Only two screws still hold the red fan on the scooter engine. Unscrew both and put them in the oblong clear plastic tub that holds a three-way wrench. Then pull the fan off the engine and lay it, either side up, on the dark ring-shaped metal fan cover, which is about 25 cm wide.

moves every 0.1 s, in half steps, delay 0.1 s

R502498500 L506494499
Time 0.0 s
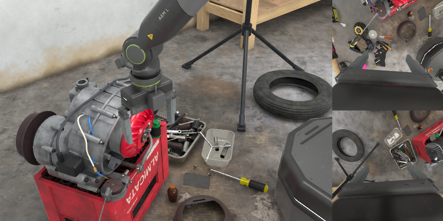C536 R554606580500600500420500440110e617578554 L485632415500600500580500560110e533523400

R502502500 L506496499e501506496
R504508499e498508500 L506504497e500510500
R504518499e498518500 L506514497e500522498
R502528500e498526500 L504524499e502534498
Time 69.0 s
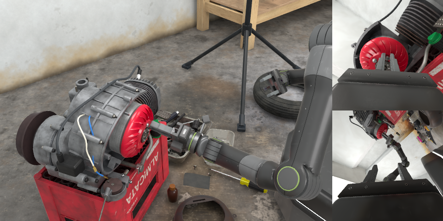C536 R595700567437477426538574444059e669674560 L480676478410480539506583556012e575665404

hold
L500498500475494512500
L500500502430486533500
L501504504405480542500
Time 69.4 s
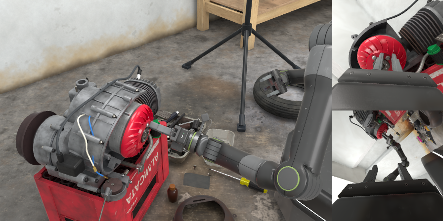C536 R595700567437477426538574445059e669674560 L480676478410481539509579560020e575665403

L501506504399478543500
L500506502399478543500
L500504500401480543500
L500502500430486531500
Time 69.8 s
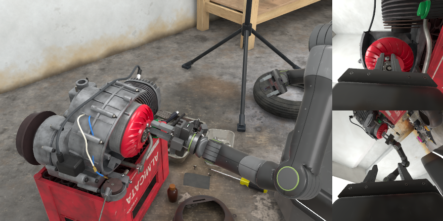C536 R595700567437477426538574444059e669674560 L480677479410480539474596488018e575666404

L502500500471494512500
L502498500494498503500
hold
L500498500500500500489
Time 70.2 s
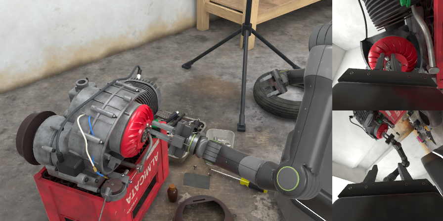C536 R595700567437477426538574444059e669674560 L480678479410481540466588466018e575666405

hold
L502498500
L502496500529506488500
L504492501570514469500
L502492500595520460500
L502490498603522456500
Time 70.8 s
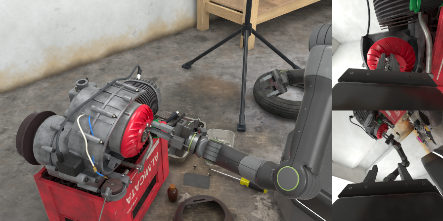C536 R595700567437477426538574444059e669674560 L480677479410481539475597491012e575666404

L501490496603522456500
L501490496601520457510
L499492496571514471507
L500496498
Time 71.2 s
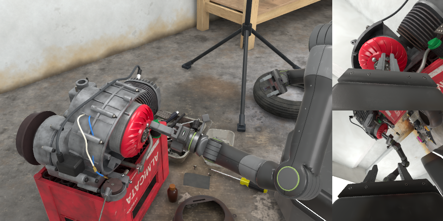C536 R595700567437477426538574444059e669674560 L480676478410481539511577563012e575665404

L500498500473494512500
L500502502428484531500
L503504504405480540500
L503506504399478543500
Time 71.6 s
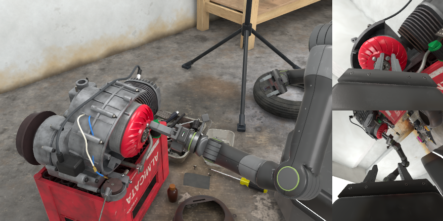C536 R595700567437477426538574445059e669674560 L480676478410480539504585553019e575665404

L500506502399478543500
L498506500401480543489
L500502500430486531500
L500502500470494513500
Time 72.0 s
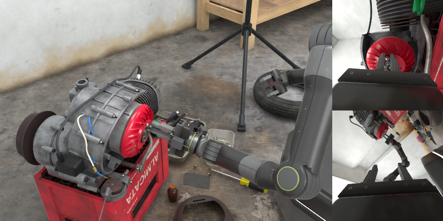C536 R595700567437477426538574444059e669674560 L480677479410480540470593479013e575666405

L502498500523504491500
L502494502572516469495
L502492500597520457500
L502490498603522456500
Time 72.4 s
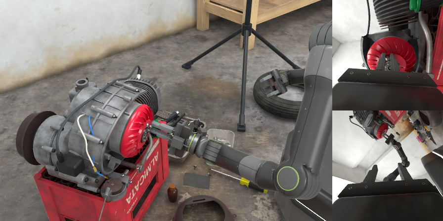C536 R595700567437477426538574444059e669674560 L480677479410480539475596491013e575666405

L502490498603522456500
L501490496601522457510
L501492496571516471506
hold
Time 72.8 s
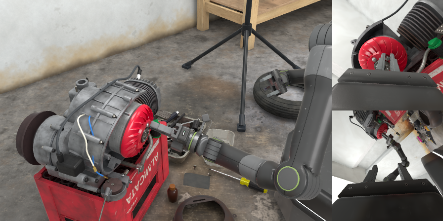C536 R595700567437477426538574444059e669674560 L480676478410481539511577563012e575665404

L500498502473494512500
L501502504430484531500
L503504504407480540500
L502506502399478543500
